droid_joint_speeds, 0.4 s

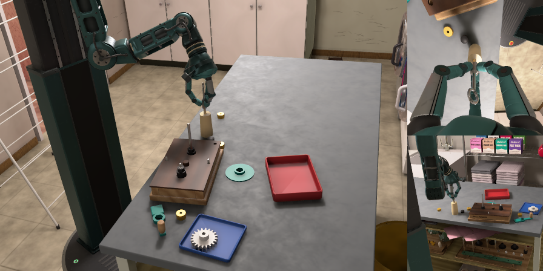R joints -48 -1 112 -35 -89 -124, 340 197 124, 1 0 -100, -97 23 -1, 10, tips 0 -15 152, 11 6 152, -11 6 152. Torso joints 822. Base. Camera 1213 -666 747, -61 59 -52, 73 68 -7

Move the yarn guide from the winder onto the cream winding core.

[0.00, -0.01, -0.02, 0.00, 0.02, 0.02, 1.00, 0.000, 0.000, 0.000, 0.000, 0.000, 0.000, 0.000, 0.000, 0.000, 0.000, 0.000, 0.000, 0.000]
